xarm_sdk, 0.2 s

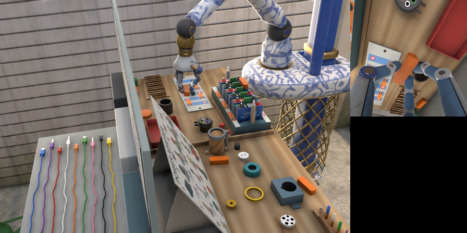R 551 234 130, 6 -1 -100, 99 -10 6, 24, tips 0 -25 147, 14 10 146, -15 10 145. Base. Camera 785 1513 838, -12 -83 -54, -98 18 -5
arm.set_servo_cartesian([551.3, 233.6, 130.2, 176.8, 0.0, 84.2])
arm.set_gripper_position(141)
arm.move_thumb(0.0, -24.8, 147.0)
arm.move_index(13.8, 9.7, 145.9)
arm.move_middle(-14.9, 9.8, 145.4)
base.move(0.0, 0.0, 0.0)

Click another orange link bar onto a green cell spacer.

arm.set_servo_cartesian([491.1, 262.7, 140.4, 177.7, 0.3, 85.7])
arm.set_gripper_position(53)
arm.move_thumb(0.0, -19.5, 144.9)
arm.move_index(11.8, 5.7, 144.9)
arm.move_middle(-13.9, 6.8, 145.3)
base.move(-0.1, -0.1, 0.0)
